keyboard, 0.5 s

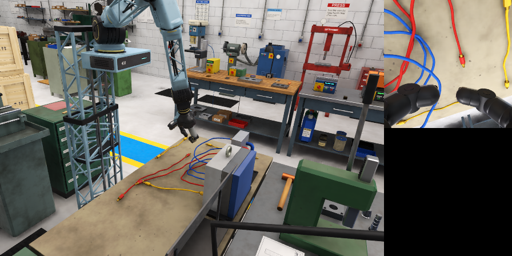R 10 586 1216, 16 94 29, -60 -14 79, 20, tips 0 -23 158, 30 123 159, 0 21 160, -30 125 157. Base. Camera 746, 2 40 92, 100 -5 0

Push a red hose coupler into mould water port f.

> a22 f52 w41 k1 q20 l4
